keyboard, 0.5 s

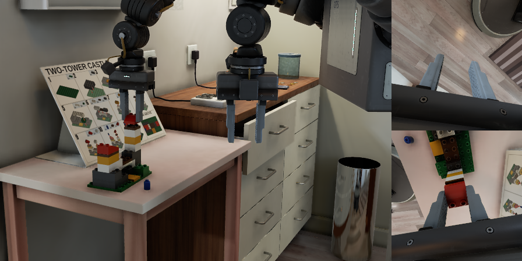R -161 287 1324, 0 100 0, -92 0 39, 30. L 97 244 964, 0 100 0, 100 0 2, 41. Base. Camera 441, 0 24 97, 100 -1 0

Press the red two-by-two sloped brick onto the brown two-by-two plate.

R> f7 q1 x30
